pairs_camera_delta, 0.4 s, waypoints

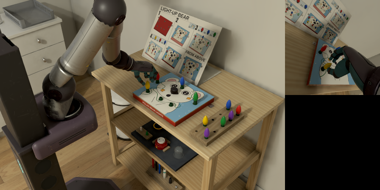R 24 -65 1387, 26 74 62, 89 -44 14, 26, tips 15 24 124, 24 65 125, 6 65 125, -10 43 56, -22 42 51. Base. Camera 876, -5 -80 -60

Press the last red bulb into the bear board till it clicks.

position x=+70 y=+7 z=-52 rotation rx=+0.2 ry=+0.2 rz=+0.8 grip=+18 thumb thumb_x=+0 thumb_y=-7 thumb_z=+0 index index_x=+0 index_y=+10 index_z=+0 middle middle_x=+0 middle_y=+11 middle_z=+0 ring ring_x=+0 ring_y=-1 ring_z=+5 little little_x=+0 little_y=-2 little_z=+4 | base forward=+0 left=+0 turn_left=+0.0
